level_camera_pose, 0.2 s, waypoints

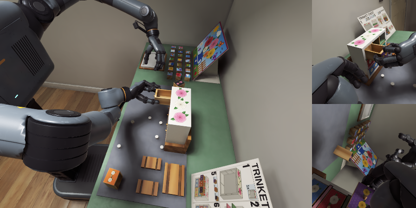R 15 519 477, 95 27 -14, 15 1 99, 49, tips 17 13 124, 26 78 125, 6 78 124, -14 43 56. L -15 479 660, -29 91 -30, -73 0 69, 59, tips 17 -9 124, 27 -84 125, 6 -84 124, -13 -40 66. Base. Camera 719, 1 77 64, 100 -2 0
R504630369595527486515501599049t500500500i500500500m500500500r500500500 L496620415471591470427500569059t500500500i500500500m500500500r500500500 B500500500

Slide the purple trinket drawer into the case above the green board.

R509630368595527486515500599035t502522497i499489499m500490498 L496620415471591470428500569059t499500500
